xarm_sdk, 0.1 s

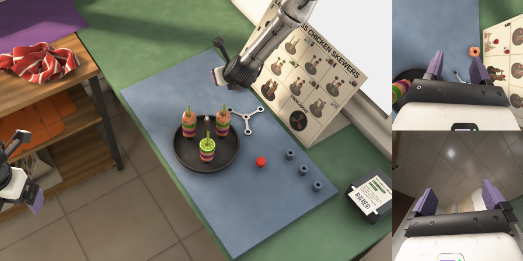R 598 19 396, 0 0 -100, 0 100 0, 94. L 5 405 159, -57 -30 -77, -46 89 0, 56. Base. Camera 917 436 1219, -54 -7 -84, -13 99 0
right.set_servo_cartesian([597.7, 19.3, 395.6, 180.0, 0.0, 180.0])
right.set_gripper_position(850)
left.set_servo_cartesian([5.2, 404.7, 159.1, -179.7, -40.0, -152.6])
left.set_gripper_position(510)
base.move(0.0, 0.0, 0.0)

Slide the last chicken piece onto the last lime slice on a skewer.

right.set_servo_cartesian([597.6, 19.5, 395.8, 180.0, 0.0, 180.0])
left.set_servo_cartesian([-32.5, 424.9, 127.1, -180.3, -39.8, -160.2])
base.move(0.0, -0.1, 0.0)
